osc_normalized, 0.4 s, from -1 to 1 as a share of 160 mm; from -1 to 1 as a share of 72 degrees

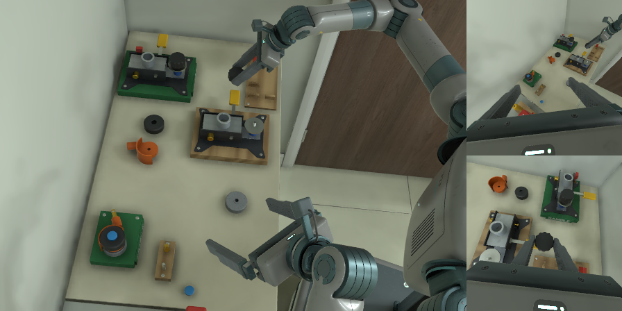R 676 -369 886, 51 14 -85, 28 -96 1, 48. L 493 235 1193, 62 -39 -68, -54 -84 0, 128. Base. Camera 451 649 2049, 11 -54 -84, -94 -32 8

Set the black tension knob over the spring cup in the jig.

[-0.355, 0.440, 0.046, 0.007, 0.003, 0.104, 0.40, 0.000, 0.000, 0.000, 0.000, 0.000, 0.000, -1.00, 0.000, 0.000, 0.000]
